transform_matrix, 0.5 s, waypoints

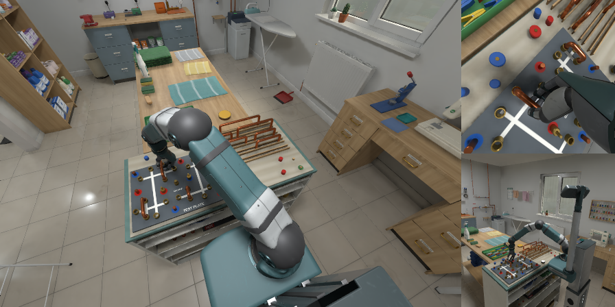R 586 295 77, 0 60 -80, 0 -80 -60, 11, tips 15 33 124, 24 59 126, 7 60 125. Base. Head -21 51. Camera 11 146 792, 58 -22 -78, -35 -94 0
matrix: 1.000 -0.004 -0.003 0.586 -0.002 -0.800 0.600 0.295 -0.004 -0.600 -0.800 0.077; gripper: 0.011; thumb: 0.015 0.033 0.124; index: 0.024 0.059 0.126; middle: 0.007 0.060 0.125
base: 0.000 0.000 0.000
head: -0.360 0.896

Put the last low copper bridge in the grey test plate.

matrix: 1.000 -0.003 -0.003 0.584 -0.001 -0.800 0.600 0.296 -0.004 -0.600 -0.800 0.073; gripper: 0.000; thumb: 0.015 0.041 0.122; index: 0.023 0.055 0.124; middle: 0.006 0.057 0.124
base: 0.000 0.000 -0.001
